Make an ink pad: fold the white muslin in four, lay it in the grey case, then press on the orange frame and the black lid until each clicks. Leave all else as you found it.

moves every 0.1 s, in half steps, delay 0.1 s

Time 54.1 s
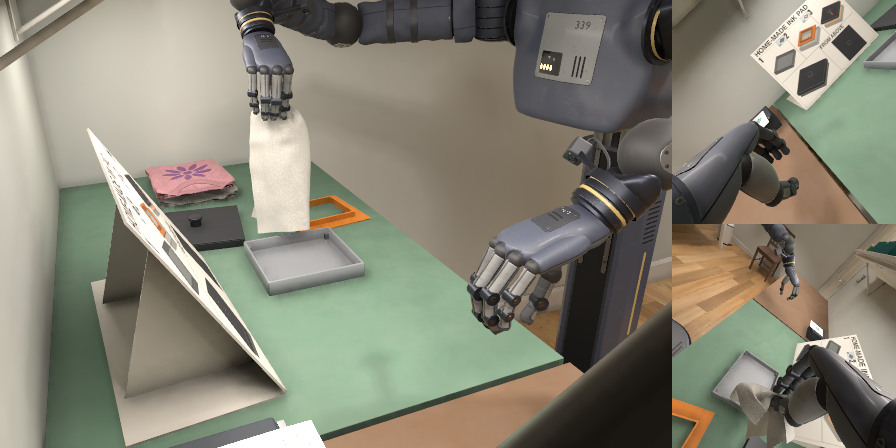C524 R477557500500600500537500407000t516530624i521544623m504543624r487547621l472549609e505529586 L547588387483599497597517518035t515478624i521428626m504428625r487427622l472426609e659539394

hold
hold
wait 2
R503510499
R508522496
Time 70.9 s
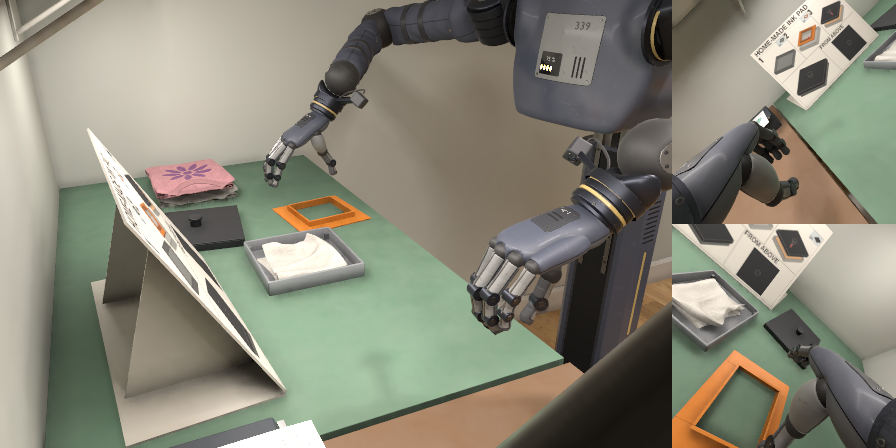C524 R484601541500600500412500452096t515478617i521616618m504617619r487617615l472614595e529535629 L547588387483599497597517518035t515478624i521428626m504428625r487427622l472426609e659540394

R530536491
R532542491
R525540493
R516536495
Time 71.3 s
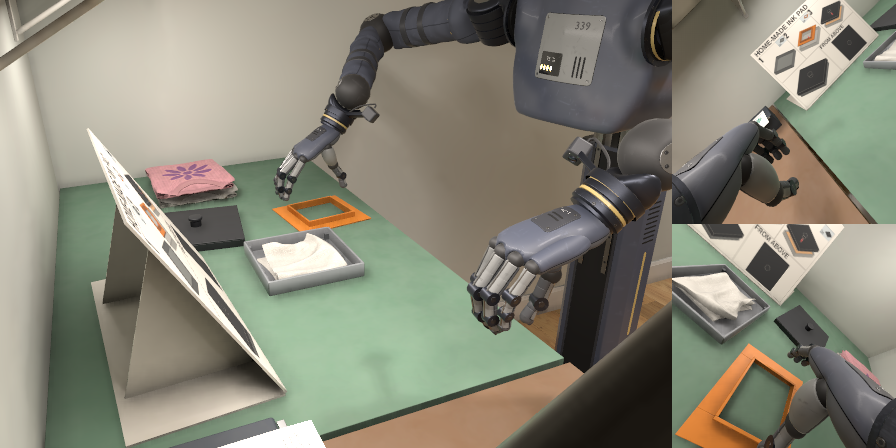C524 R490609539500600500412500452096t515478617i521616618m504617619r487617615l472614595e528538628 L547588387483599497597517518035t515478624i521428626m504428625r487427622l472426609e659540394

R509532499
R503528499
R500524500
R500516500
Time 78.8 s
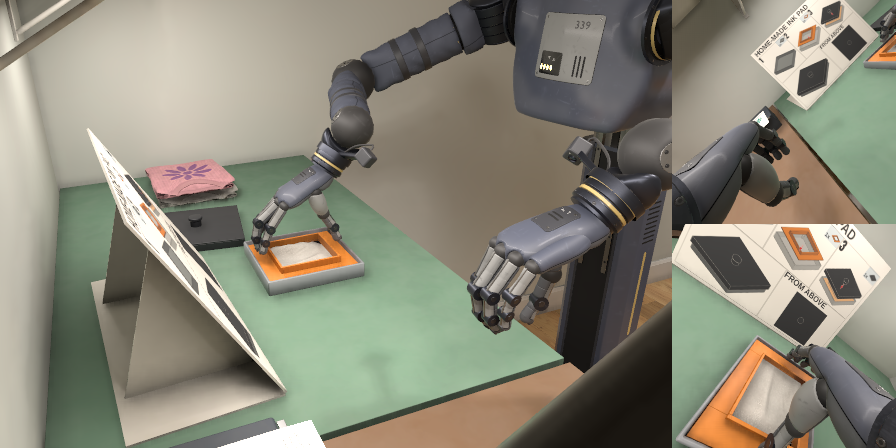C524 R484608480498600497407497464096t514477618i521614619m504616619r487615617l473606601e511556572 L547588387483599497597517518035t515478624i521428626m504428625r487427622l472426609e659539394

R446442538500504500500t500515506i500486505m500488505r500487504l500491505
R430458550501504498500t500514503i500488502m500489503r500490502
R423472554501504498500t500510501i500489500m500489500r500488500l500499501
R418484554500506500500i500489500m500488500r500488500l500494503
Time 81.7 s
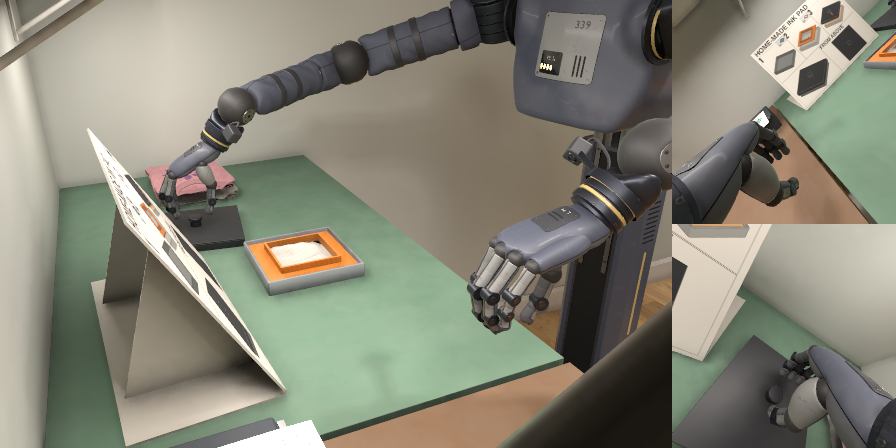C524 R429609517499600500403499476046t515516624i521577625m504578625r488578622l472580609e508549582 L547588387483599497597517518035t515478624i521428626m504428625r487427622l472426609e659539394

R500520500
R500512500
hold
hold
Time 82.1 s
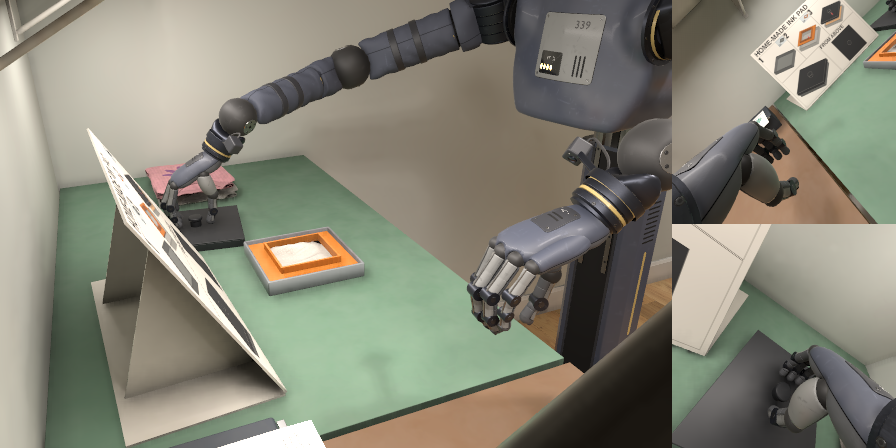C524 R429613517499600500403499476046t515516624i521577625m504578625r488578622l472580609e509550580 L547588387483599497597517518035t515478624i521428626m504428625r487427622l472426609e659539394

Rt500504500i500496500m500496500r500496500l500495500
Rt500512500i500488500m500488500r500488500l500487500
Ri500488500m500488500r500488500l500487500
Rt500512500i500487500m500488500r500488500l501487500
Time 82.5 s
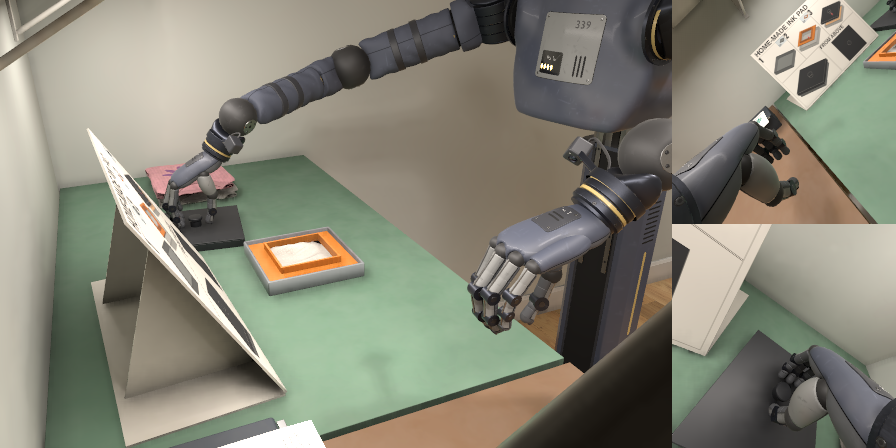C524 R429613517500600500403499476033t515521625i521569626m504570625r488570622l472571609e509550580 L548588387483599497597517518035t515478624i521428626m504428625r487427622l472426609e659539394

Rt500512500i500494500m500492500r500495500l501495500
Rt500511500i500494500r500494500l500495500
Rt501503499i500498500m500500499r500493500l500495500
Rt501506497i500495498m500499499l500495500
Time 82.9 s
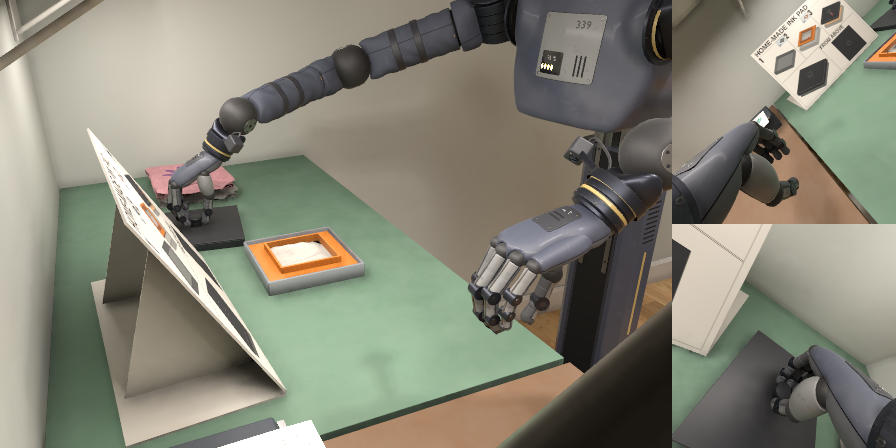C524 R430613517500600500403500476018t514528626i521561626m504561626r488560622l472562609e509550580 L548588387483598497597517518035t515478624i521428626m504428625r487427622l472426609e659539394

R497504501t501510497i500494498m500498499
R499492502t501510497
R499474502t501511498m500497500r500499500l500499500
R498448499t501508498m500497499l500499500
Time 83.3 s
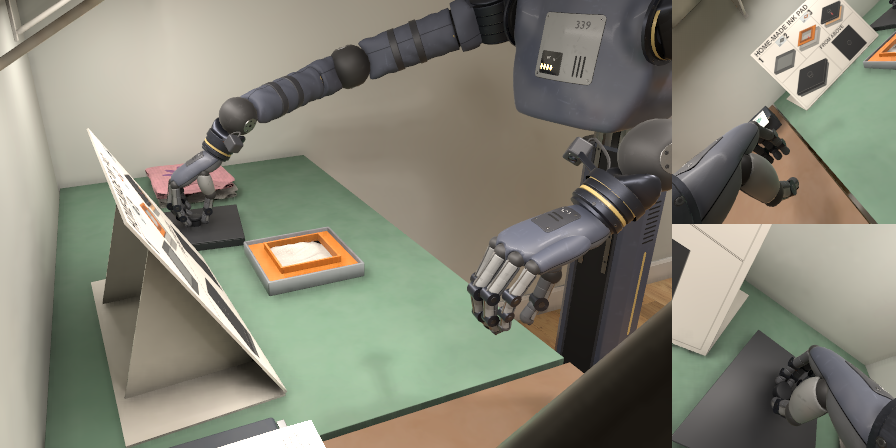C524 R429612517500600500403500476017t515529624i521560626m504561625r488556622l472558609e509550581 L547589387483599497597517518035t515478624i521428626m504428625r487427622l472426609e659539394

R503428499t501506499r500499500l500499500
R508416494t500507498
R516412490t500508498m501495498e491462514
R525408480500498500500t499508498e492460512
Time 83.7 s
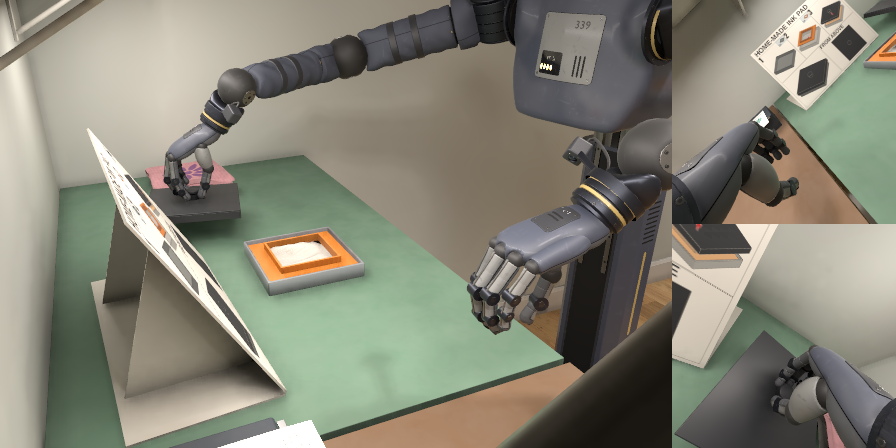C524 R430597517499600500403499477014t516530624i521556625m503562626r488555622l472557609e508545584 L547588387483599497597517518035t515478624i521428626m504428625r487427622l472426609e659539394

R535408475501496498500t499506499i500499500e493464508
R548412467501496498500t498506499i500498500m500494498r500497499l500499500e493468502
R559422458500496500500e494472498
R570442450500494500500r501496498l500499500
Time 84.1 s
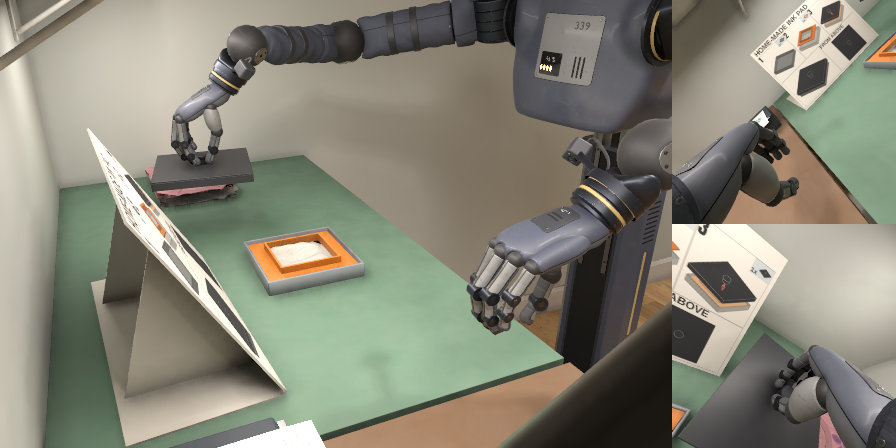C524 R439578511499600500403499474011t516532624i521554624m504561626r487555622l472556609e506538586 L547589387483599497597517518035t515478624i521428626m504428625r487427622l472426609e659540394

R578464445500492500500
R583488440501492498500
R584510438501492498500t497507498r500498499
R578534443500492500500
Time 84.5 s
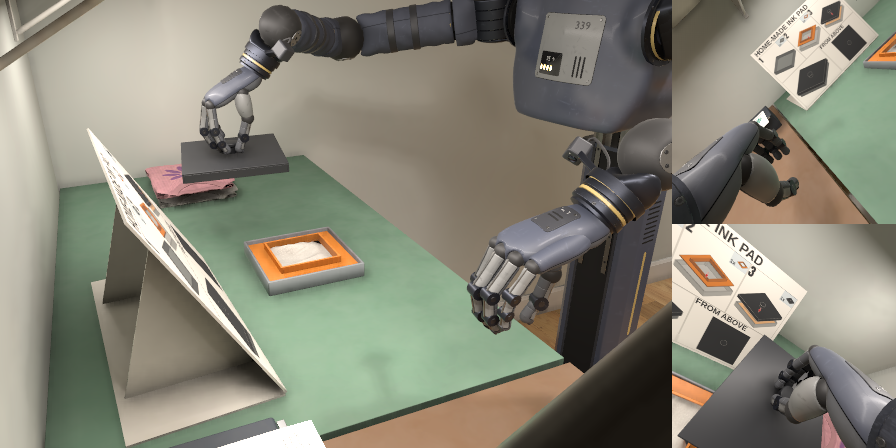C524 R456572499499600500405499469010t516531624i521554624m504560626r488554621l472555609e506536583 L547588387483599497597517518035t515478624i521428626m504428625r487427622l472426609e659539394

R570554449500494500500e501524475
R559574458501496498500e503530476
R549584465499496497500t496506498m501494497e507538479
R538586472e509542484
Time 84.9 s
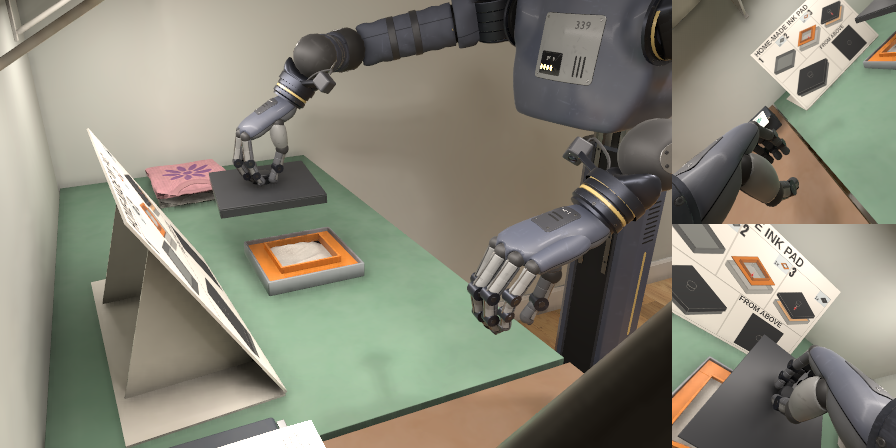C524 R471585488500600500406500465010t516532624i521554624m504560626r487554622l472555609e506541578 L548589387483599497597517518035t515478624i521428626m504428625r487427622l472426609e659539394

R530578478500498500500e509538484
R521560488e507528490
R513536491500498500500
hold
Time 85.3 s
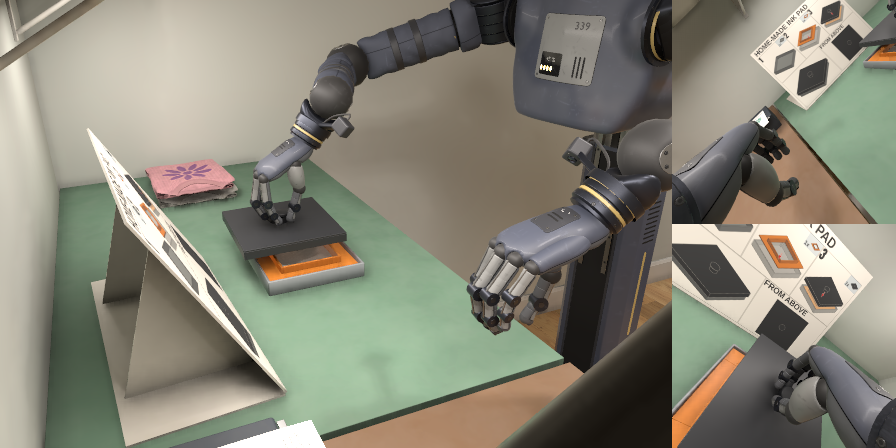C524 R477600484500600500407500464011t515531624i521554624m504560625r487554622l472555609e508549575 L547589387483599497597517518035t515478624i521428626m504428625r487427622l472426609e659540394

R502502501
hold
hold
R509502492
R521506486499500502500
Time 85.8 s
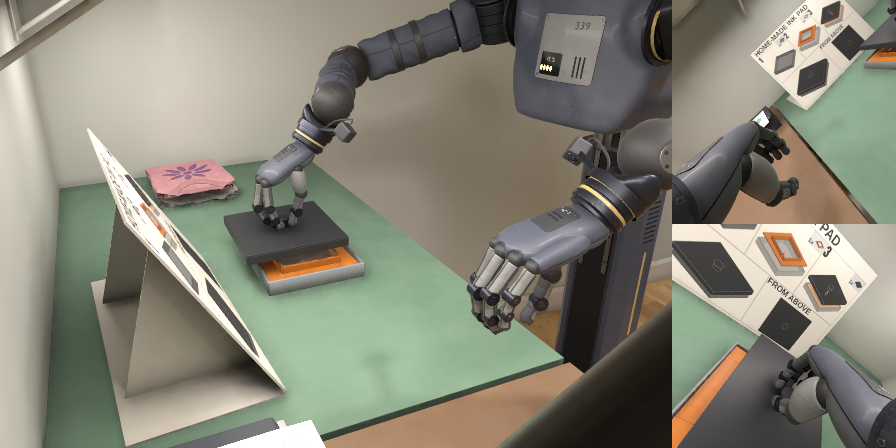C524 R477601484500600500407500463011t515531624i521554624m504560625r487554622l472555609e508550574 L547588387483599497597517518035t515478624i521428626m504428625r487427622l472426609e659540394

R535512475
R539516470497500501500
R527518479
R514518490
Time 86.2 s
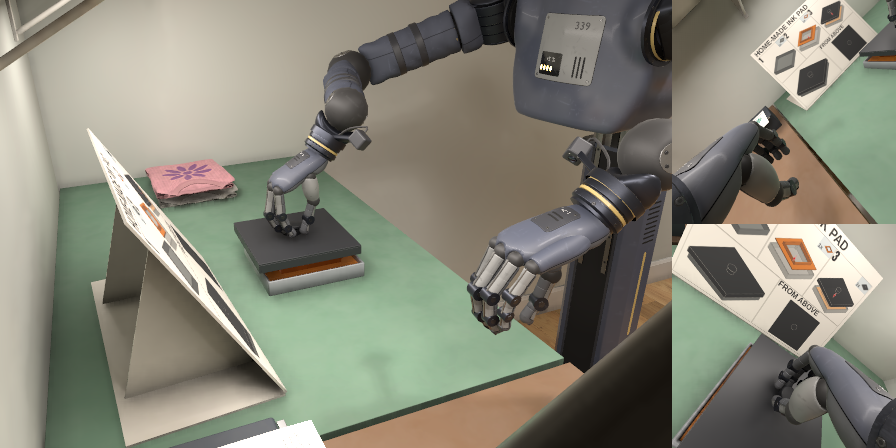C524 R483604479499600499407499463011t515531624i521554624m504560625r487554622l472555609e509553570 L547589387483599497597517518035t515478624i521428626m504428625r487427622l472426609e659540394

R505512497
hold
hold
R500498500500502500500
